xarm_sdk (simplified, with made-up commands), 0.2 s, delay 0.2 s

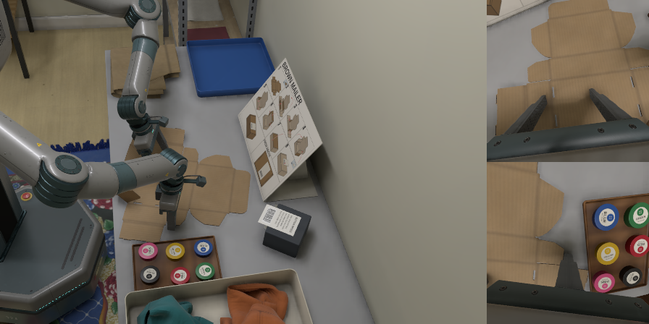R 649 -209 794, 0 -11 -99, 0 -99 11, 0. L 575 35 798, 35 0 -94, 1 -100 0, 108. Base. Camera 837 -1083 2092, 0 67 -74, 99 9 9
right.set_servo_cartesian([648.7, -208.7, 793.8, 173.9, -0.1, 0.1])
right.set_gripper_position(0)
left.set_servo_cartesian([575.1, 34.8, 797.9, 180.0, -20.5, 0.8])
left.set_gripper_position(718)
base.move(0.0, 0.0, 0.0)

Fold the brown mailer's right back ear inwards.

right.set_servo_cartesian([650.2, -200.0, 795.9, 173.9, -0.1, 0.2])
left.set_servo_cartesian([574.3, 35.5, 781.5, 179.8, -20.1, -0.1])
left.set_gripper_position(719)
base.move(-0.1, 0.0, 0.0)
